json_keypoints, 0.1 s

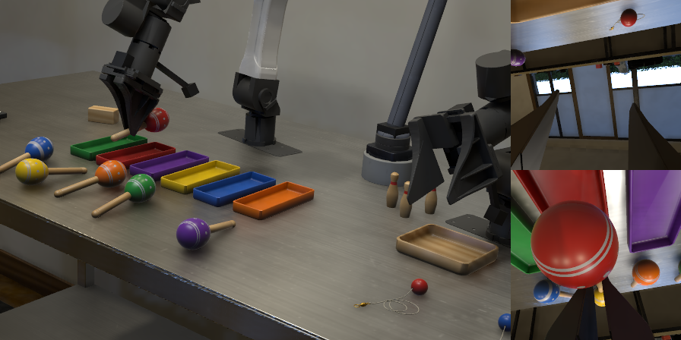R 366 -302 67, 48 9 -87, -17 99 1, 11. L 268 302 105, 95 -3 -30, 13 94 32, 75. Camera 1177 966 479, -63 -72 -30, -76 64 6
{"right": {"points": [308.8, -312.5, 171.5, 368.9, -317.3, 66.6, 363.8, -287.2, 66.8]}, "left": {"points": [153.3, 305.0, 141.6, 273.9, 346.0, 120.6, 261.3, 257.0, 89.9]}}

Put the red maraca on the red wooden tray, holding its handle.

{"right": {"points": [307.3, -315.0, 165.0, 366.9, -315.0, 60.4, 363.4, -294.8, 60.4]}}
